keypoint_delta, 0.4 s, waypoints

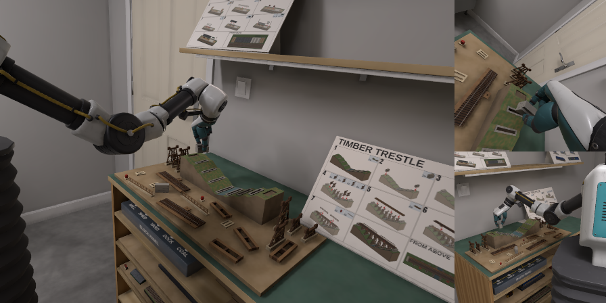R -63 310 946, 17 97 15, -53 -3 85, 6, tips 15 33 124, 15 62 125, 6 45 63, -10 43 56, -22 42 51. Base. Camera 462, 3 32 95, 100 -9 0

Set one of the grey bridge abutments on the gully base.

R473524541492500516492500502t502519493i504481493m500500500r500500500l500500500 B500500500
